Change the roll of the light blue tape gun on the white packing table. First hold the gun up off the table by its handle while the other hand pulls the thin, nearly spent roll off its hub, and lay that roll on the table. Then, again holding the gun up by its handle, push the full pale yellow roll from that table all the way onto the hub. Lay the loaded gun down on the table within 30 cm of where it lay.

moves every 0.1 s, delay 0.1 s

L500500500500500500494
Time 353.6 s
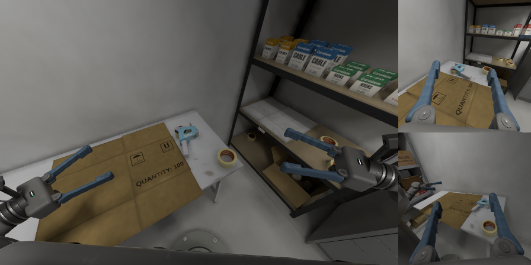C546 R559583308413507549549501587124e644546204 L418599310564507576576511436124e409634194

L504504505497501499500
L510511514492502496482
L518520527485505493500
L526529538478507490469
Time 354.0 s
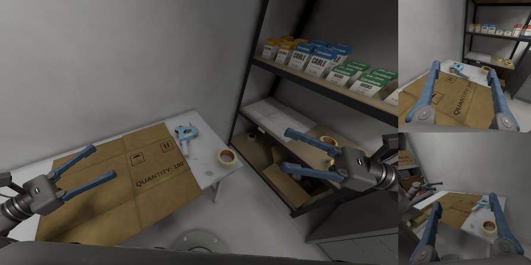C546 R559583308413507549549501587124e644546204 L421603314566510574574503433106e405634197

L533536547473508488500e459505549
L536540552469507487488e461506560
L538542554467507487500e466506568
L538542554465505488489e471504573
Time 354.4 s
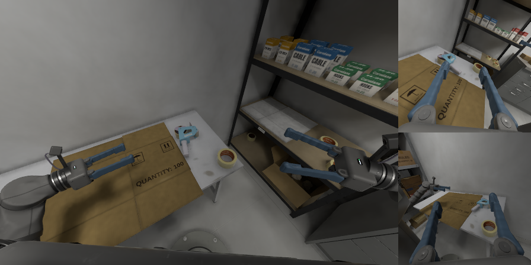C546 R559583308413507549549501587124e644546204 L433615331575523562566470431081e393636216

L537542553464504489500e479503575
L537541553464503490491e488502576
L536541552464501490500
L536540552464500491493
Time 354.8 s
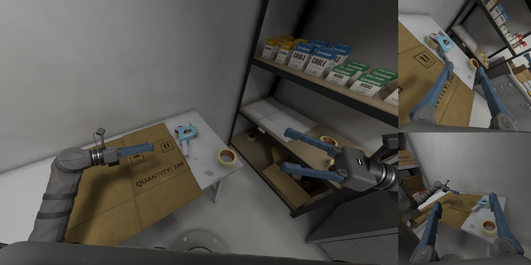C546 R559583308413507549549501587124e644546204 L446629349582535546556436448060e388637241

L535539551464499491500
L535538551464499492495
L533536549464498493500e524493571
L532534546466498493500
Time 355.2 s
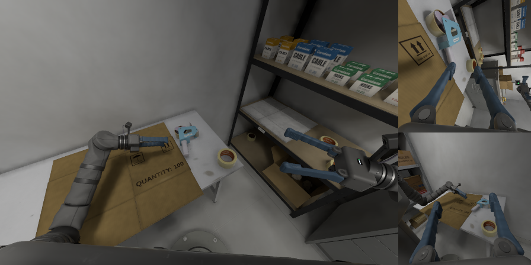C546 R559583308413507549549501587124e644546204 L458642365586543529549415479048e393636266

L528529539471498495500
L523523531477498496500
L515514520485498498500
L507507510492499499497
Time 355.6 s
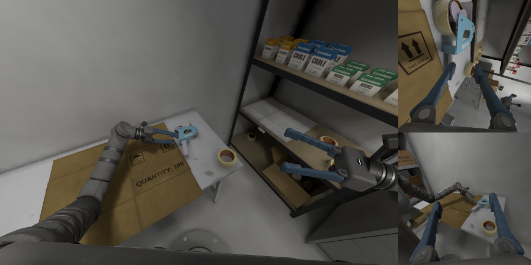C546 R559583308413507549549501587124e644546204 L466650376588545518545411506048e401632282

hold
hold
hold
hold
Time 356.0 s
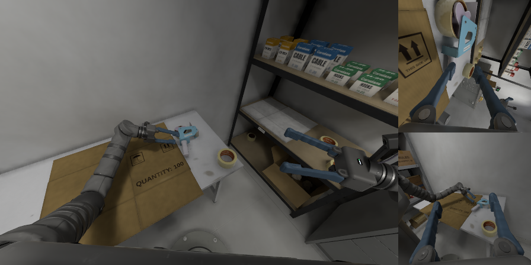C546 R559583308413507549549501587124e644546204 L467651377588545517544411509045e402632284

hold
hold
L504509501499499504500
L508519501499499508500
L514529501498500512500
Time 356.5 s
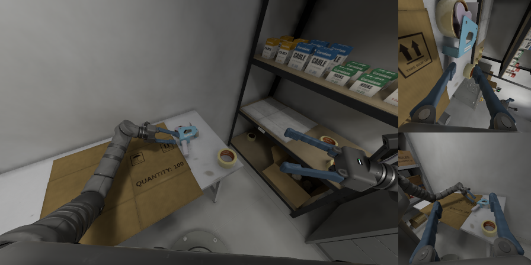C546 R559583308413507549549501587124e644546204 L468654377586549517548413510045e402632284

L517534501497500514500
L519532502498500511500
L520526503e517504505
L518521503e517505503
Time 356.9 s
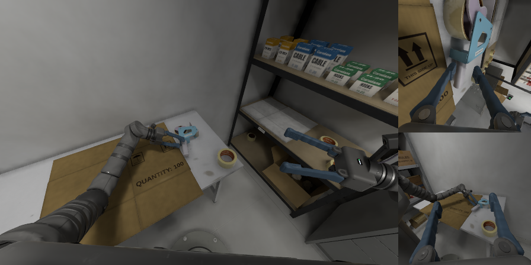C546 R559583308413507549549501587124e644546204 L474664378579559516558420511045e406632286

L514517503e515505502
L508512502
hold
hold
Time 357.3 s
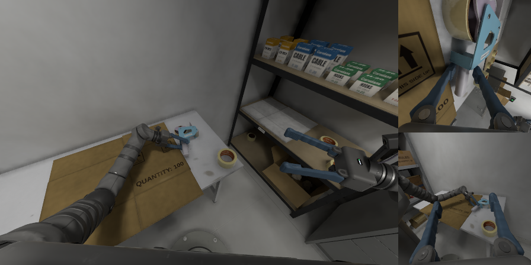C546 R559582308413507549549500587124e644546204 L478668379579560516559420511045e410633287

hold
L502501501500500499500
L503499501501500496500
L506499502502500493500
L507498502502500490500
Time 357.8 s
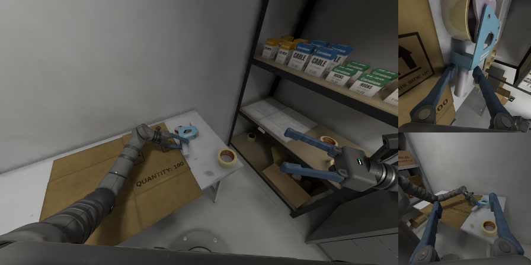C546 R559583308413507549549501587124e644546204 L478668379580557516556418511045e410634287

L507498503502499489500
L506499504502499490500
L504499503502500492500
L503500502502500495460
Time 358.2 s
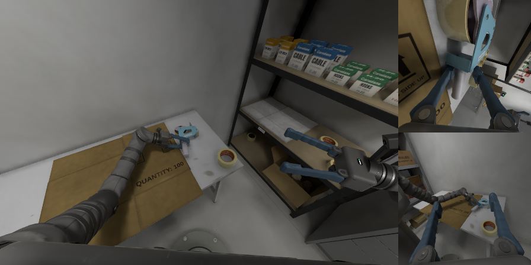C546 R559582308413507549549500587124e644546204 L480667380586547518546412509045e413635286

L502500501501500498460
L501501501500500499460
hold
hold
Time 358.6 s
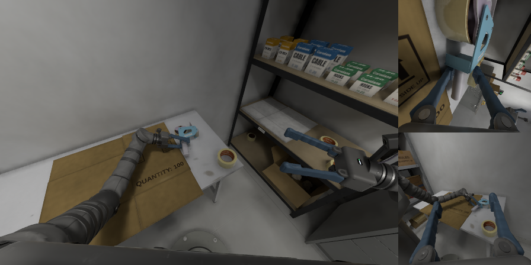C546 R559583308413507549549501587124e644546204 L481668380587545517545411509028e414635286

L500498501501500500472
hold
hold
R499500500 L500497500500500500500
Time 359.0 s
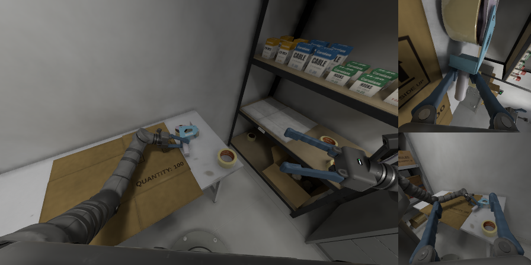C546 R559583308413507549549501587124e644546204 L481668380587545518545411509022e414635286

R496501502501499500500 L500487500
R492502505502498500500 L500474500498499500500
R488504508504497500500 L501457500492498498500
R484505510505496500500 L502444499485496496500e494491511
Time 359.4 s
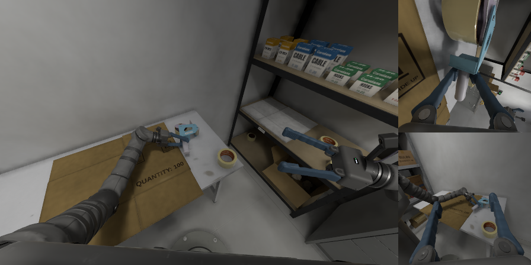C546 R557583309412506547547499588124e645548208 L481661380587546517544411513022e412634287

R480506513506495500500 L503437499477494494500e497488516
R476507516506494500500 L503435499472492493500e499487519
R473509518507494499500 L504437499469491493500e501485522
R470509519508494499500 L504439499468491492500
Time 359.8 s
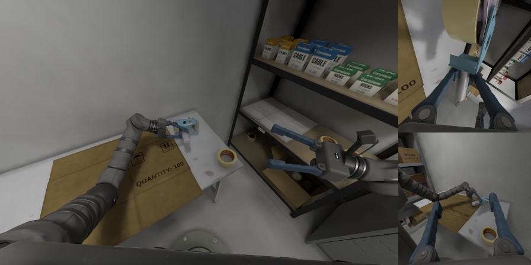C546 R549585315409503542541492591124e648555220 L482640380589545511536417543022e411630293

R468509520509494499500 L504443498467491492500
R467509520508494499500 L504448499467491492500
R466509520508494499500 L505455499467491492500
R467509519508495498500 L505461499467491492500
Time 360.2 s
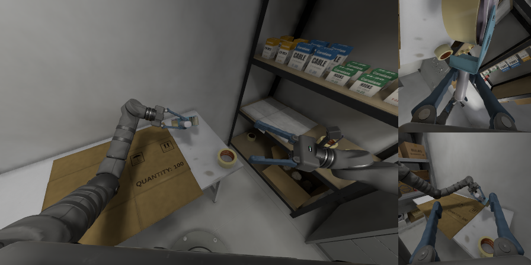C546 R538588322406500535534483592124e648564236 L483622380591540504524438575022e413625299

R466510519508496498500 L505468499467491492500e514494511
R466509518507496498496 L504473499467491492500
R466509519507496498500 L504479499467491492500
R466508518506496498494 L504484500467491492500
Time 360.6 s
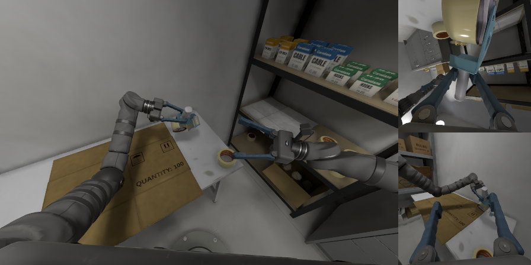C546 R527592328404499530529474592124e646572251 L485612379594533499511471595022e417623303

R465508518506497498500 L505488500467491492500
R465508518506498498500 L505491500467490493500
R465508517506498497500 L505494499467490493500e519508497
R465508517506498497493 L504497499467490493500e521509495
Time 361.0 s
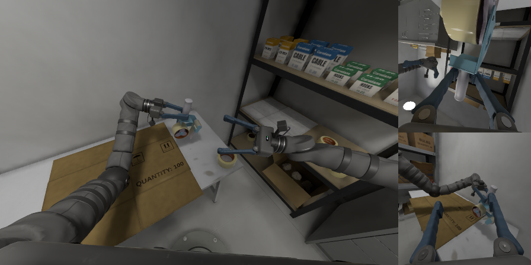C546 R515595335403500526525466591118e640578264 L486609379597525499499510600022e422624303

R465508516506498497500 L504497500467491492500
R466508516505498497497e479507536 L504495500467491492500
R468507515505499497500 L504490500467491492500
R471506514504499497497 L504487500467491493500
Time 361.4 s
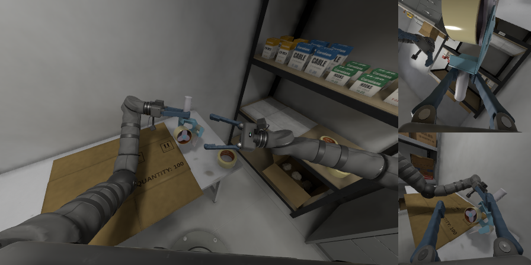C546 R504597340403501523521460589108e634581277 L488607379599517501491548587022e429627301

R475506512504499498500 L504485500468491493500
R479505509503499498500 L504485500470492493500
R484504507 L503487500476493494500
R488502505502500499500 L503489500482495495500
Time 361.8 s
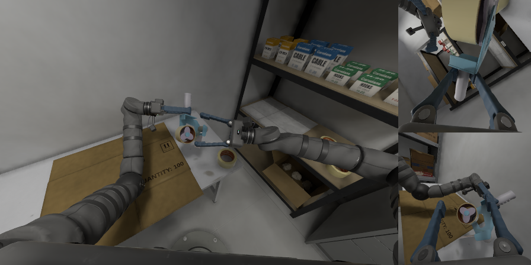C546 R496599344403503522519456588105e628583284 L489603379599511506488575564022e435629299

R493501504 L501493501489497498500
R497501502
L500498500
hold
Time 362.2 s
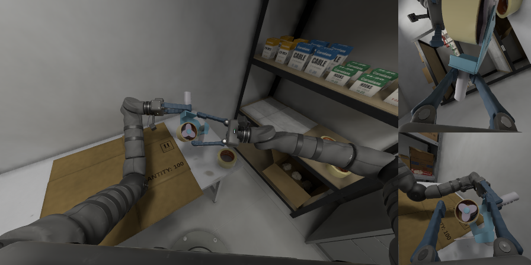C546 R494599345403503522519455587105e627584285 L489601379599510508488581557022e437629299

hold
hold
R494506504500501498497
R487513509500501497500
R480520513500502496500
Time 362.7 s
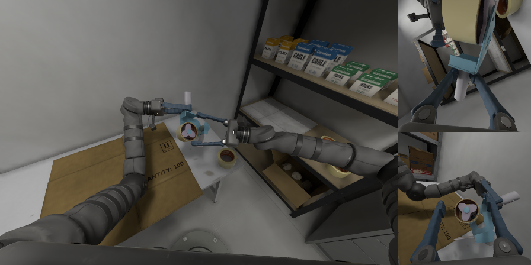C546 R493601346403505523519455587105e626584287 L489601379599510508487581557022e437629299

R477524515500502496500 L500500500499500499500
R479524515
R482522514500502498500
R486519513
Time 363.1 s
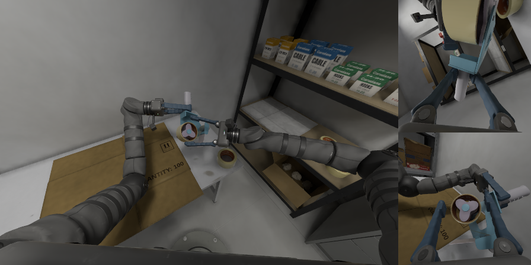C546 R486609351403508525518454587102e619588293 L489601379599509507488582556022e437629299

R489516511 L500499500500500500500
R492510507
R496505503
hold
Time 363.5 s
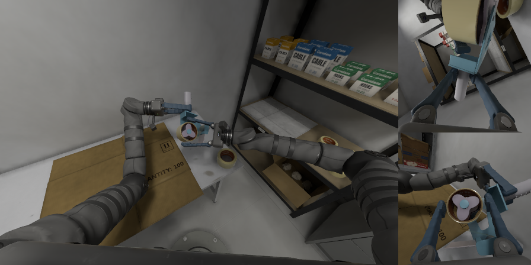C546 R483613354404508525519454587102e615591295 L490601379599510508488582556022e437629299

R500501500499500500468
R500500500
hold
hold
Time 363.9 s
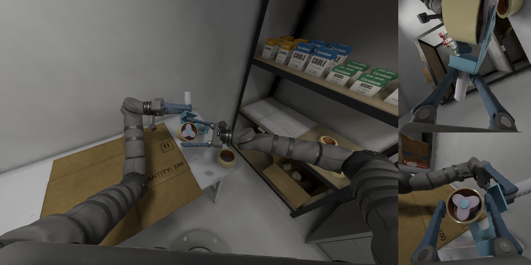C546 R483613354404508525519455587089e615591295 L489601379599510508488582556022e437629299

hold
hold
hold
hold
R503496497
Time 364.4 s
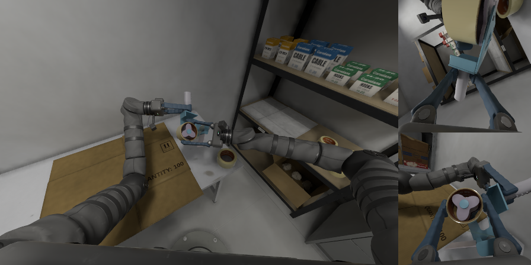C546 R483613354404508525519455587084e615591295 L489601379599510508488582556022e437629299

R506492494
R508488492
R510486491
R511484489
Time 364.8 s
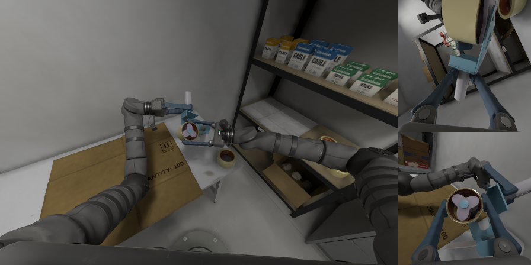C546 R484611353404511524518457588084e617587295 L491600378599509508488583554022e439629299

R512481487
R513483487
R515480487
R516477485
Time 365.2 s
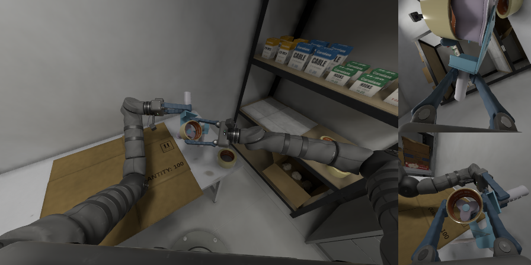C546 R489605348404508526519455587084e623584290 L489601379599510507488582556022e437629299

R515478486
R510485490
hold
hold
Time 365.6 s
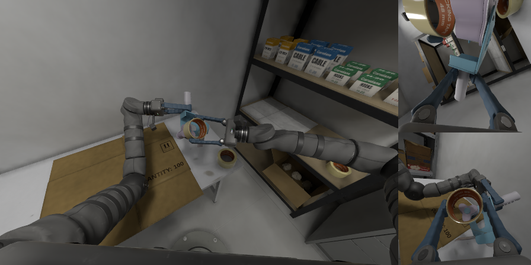C546 R493599345404509525519455587084e627580287 L489601379599510507488582556022e437629299

hold
hold
R509505506497503499500 L488498499e495499501
R519511513494506497500 L474497498e486499501
R533520523488511495500 L457495497e474498501
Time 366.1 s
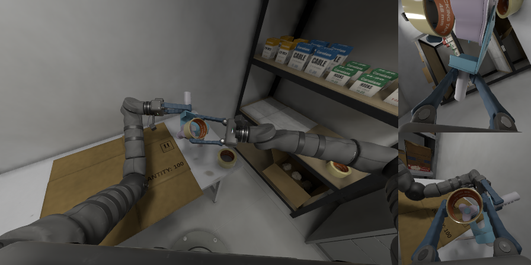C546 R494600345404509527520456588084e628579286 L488601379599510508488582556022e436629299

R540529531484515493500 L449494496
R539542538480518491500 L451494496
R533553542477521489500 L460495497
R520562542477522488500 L476497498
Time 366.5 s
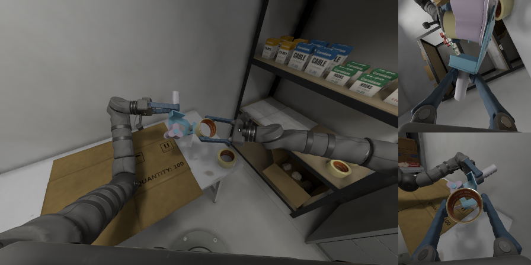C546 R506610356411523539532471590084e630572285 L472599378599510508488582556022e425628300

R509567540477522487500e471481536 L488499499
R499570538478522486500e461487543
R494572536478521486500
R492573533479520486500 L500499500
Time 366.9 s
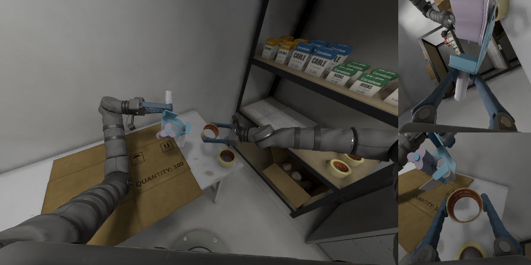C546 R509633369427546550552490585084e619567298 L467599378599510508488582556022e422627300

R492572530480519487500
R494569522486514490500
R496563513492509494500
R499552505
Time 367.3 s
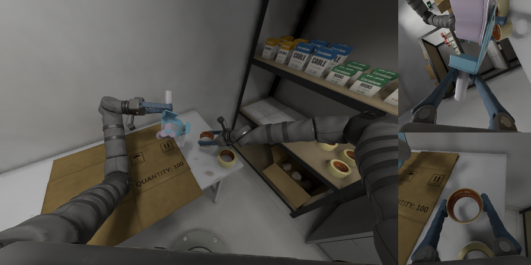C546 R507657379444565551567499575084e603569310 L467599378599510508488582556022e423627300

R499538501499501499521
R500522500
R499510499500500500500
hold
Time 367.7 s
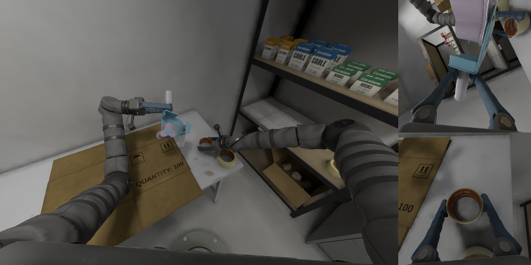C546 R507669380446567551568500573084e600577310 L467599378599510508488582556022e423627300

hold
R500500500
hold
hold
R500490500
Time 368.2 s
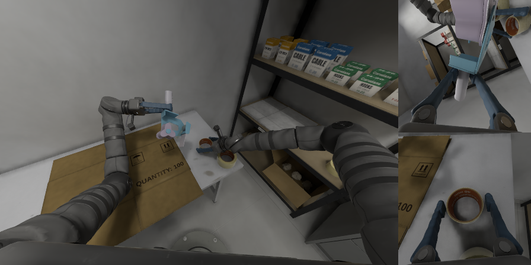C546 R507669379446567551568499573105e600577310 L467599378599510508488582556022e423627300

R501479500500500500504
R502464499
R506456496500501500509e512463499
R519459486500504500500e527470488
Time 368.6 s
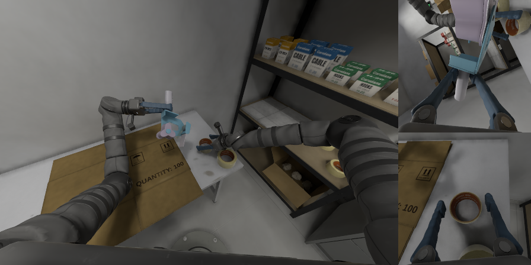C546 R508659379446566552569499573105e603569310 L467599378599510507488582556022e423627300

R534469474499506500514e541483475
R546483464499508500500e551497464
R551492460499509500518e553505458
R550498461500509500500e548508456
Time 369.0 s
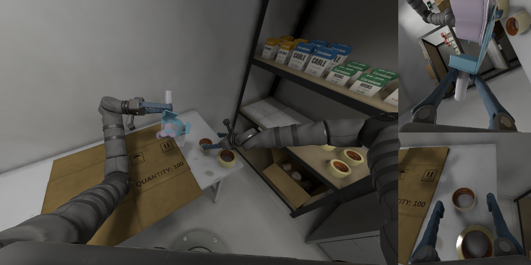C546 R521652369451567555575500567123e617566300 L467599378599509507488582556022e423627300

R545499465500508500500
R536499472500506500500
R526499479499505500500
R516500488
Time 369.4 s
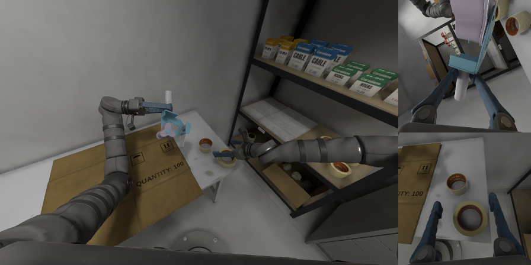C546 R534651358455567559580500560123e629568287 L467599378599510508488582556022e423627300

hold
hold
hold
hold
R501509500
